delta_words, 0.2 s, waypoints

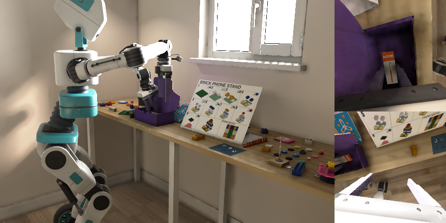R -14 282 1632, 0 100 0, 28 0 -96, 128. L -80 438 1928, 23 96 19, -73 30 -61, 39. Base. Camera 480, 0 21 98, 100 -1 0

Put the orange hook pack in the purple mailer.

R right 0 L down 15 tipaway 0 close 3 B500500500
